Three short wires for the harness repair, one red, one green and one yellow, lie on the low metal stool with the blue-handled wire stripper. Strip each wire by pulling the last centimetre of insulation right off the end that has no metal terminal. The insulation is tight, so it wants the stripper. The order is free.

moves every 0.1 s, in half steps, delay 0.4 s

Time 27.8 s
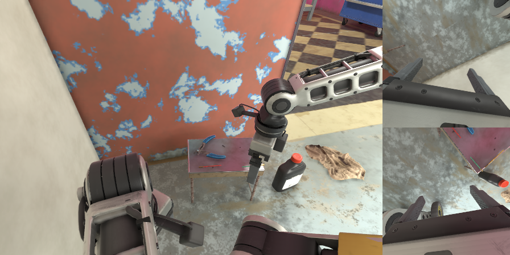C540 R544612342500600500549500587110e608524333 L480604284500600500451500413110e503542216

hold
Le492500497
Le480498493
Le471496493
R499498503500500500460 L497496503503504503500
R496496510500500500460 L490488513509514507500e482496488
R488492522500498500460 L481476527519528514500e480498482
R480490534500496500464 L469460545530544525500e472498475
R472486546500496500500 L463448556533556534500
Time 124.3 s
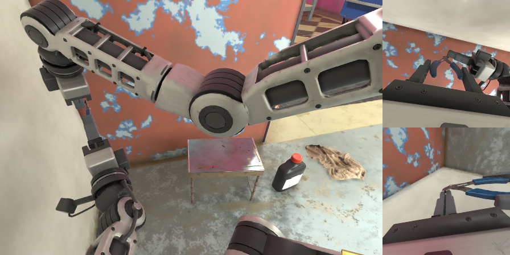C540 R431570356472590534547544424002e512544317 L444575339451481585510402483072e475561224

hold
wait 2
L500498500500500500504
R501500497
L500500500500500500505
R501502497
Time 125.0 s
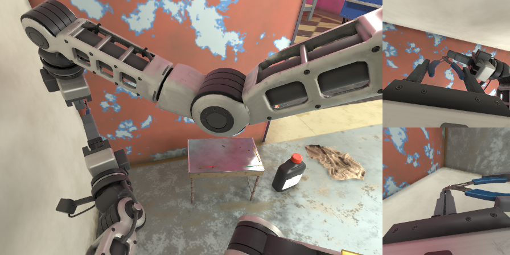C540 R431570355472590534547544424002e512544318 L444575339452480585510402483078e475561224

L500500500500500500504
R498500496 L500500500
R495500493 L500500500500500500504
R490500491
R487500490
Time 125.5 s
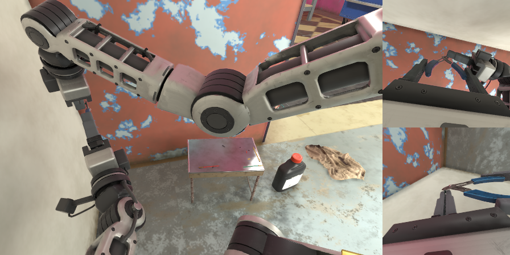C540 R432570355472590534547544423002e512545318 L444575339452480585510402483092e475561224

R491498493
hold
hold
hold
R498492505
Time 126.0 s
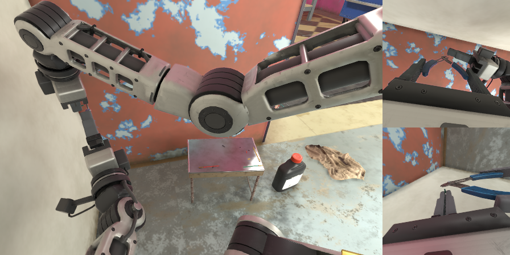C540 R430571353473590534547544423002e511543317 L444575339452480585510402483096e475561224

R496484510
R495472519
R500468526
R515472535
R531486539501498497500
R548506538502490495500
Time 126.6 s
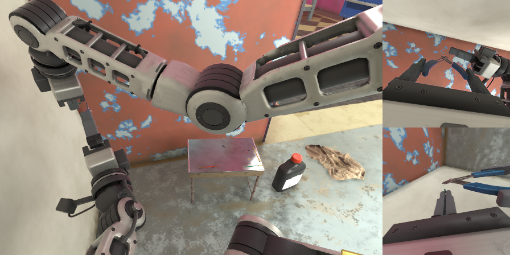C540 R429569354472590534547544424002e510542317 L444575339452480585510402483096e475561224

R565524536502480490500
R580546532502468484500
R589560526504458479500
R593570522503452477500
R595574521503450477500
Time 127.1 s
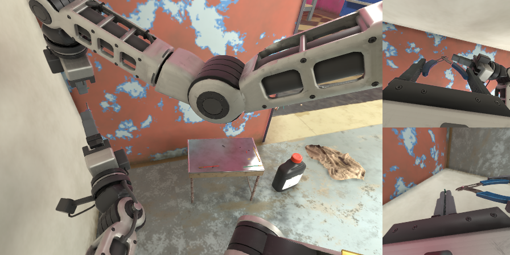C540 R435564363473590534550543425002e513542322 L444575339452480585510402483096e475561224

R595574521503448477500e589544532
R595572521502448478500
R595572521502448480500
R596574523501448480500
R598572522501448480500
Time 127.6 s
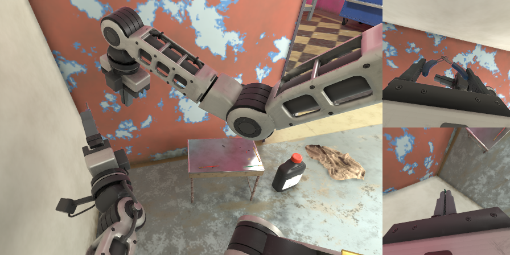C540 R461582370478594527584532457002e536560331 L444575339452480585510402483096e475561224

R595572521499446483500
R595572521499446483500
R595572521498446484500
R595572521498446484500
R596572523497446486500
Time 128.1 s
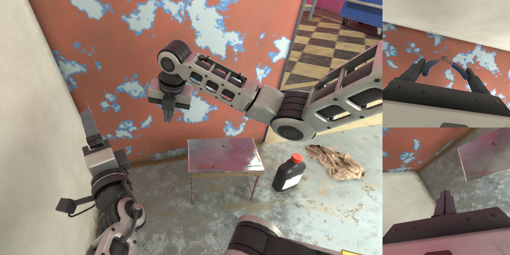C540 R487601376484597519599515503002e561566337 L444575339452480585510402483096e475561224

R598572522497446486500
R598570522497446486500
R595570521495444489500
R595572521494444490500
R595572519494446490500
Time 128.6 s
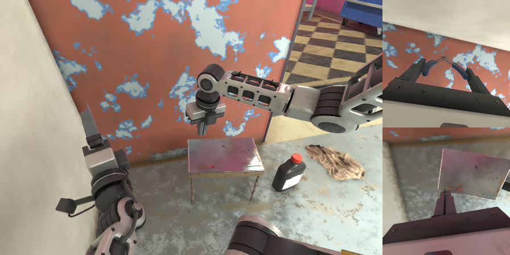C540 R512621382491599510586503551002e582562341 L444575339452480585510402483096e475561224

R587570518494450492500
R570564517495460493500
R548560511496470495500
R524548505499484498500
R509536501500494500500
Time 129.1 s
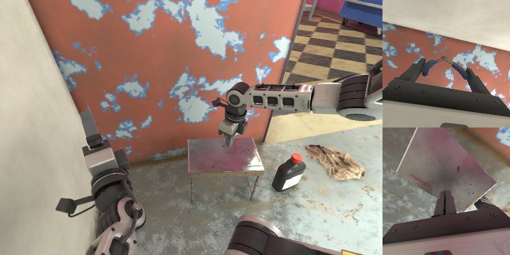C540 R535638387497600503555499583002e590559343 L444575339452480585510402483096e475561224

R501520502
R500510500
hold
R500500500500500500512
hold
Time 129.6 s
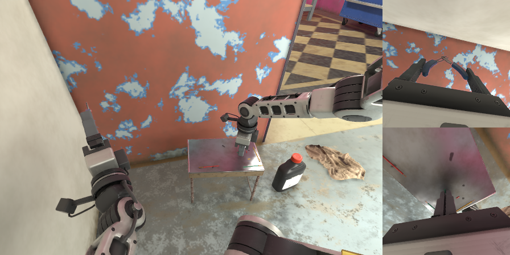C540 R547653390500600500535500594002e586560343 L444575339452480585510402483096e475561224

hold
hold
hold
R500500500
hold
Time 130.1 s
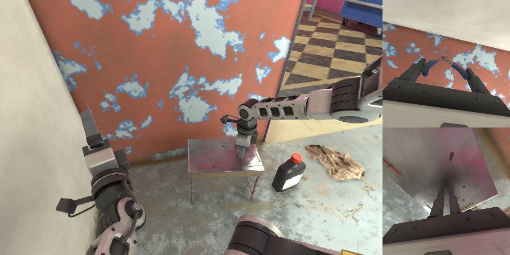C540 R547654390500600500535500594014e586560343 L444575339452480585510402483096e475561224

hold
R500490500 L500500500502500499490
R497478499500500500512 L500500500502500499490
R486458493498502505500 L500498500500500500490
R468444485493508514500 L500498500500500500490
R442432474484514524500 L500500500500500500490
R419428460479518533500 L500502500500500500490
R406424455474522537500 L500500500500500500490
R400422451470524538500 L500498500500500500490
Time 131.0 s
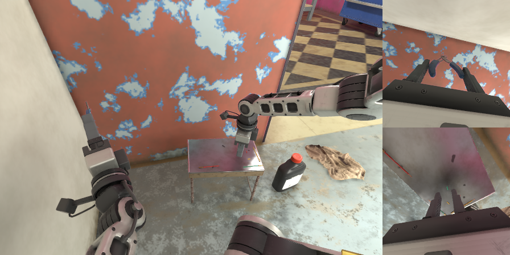C540 R543646388495600498537504593026e591558343 L444575339451480585510402483077e475561224

R398422451468522539500 L500498500500500500490
R398422451467522540500
R398420453466520538500
R400418452465518536500
R398416453463518535500
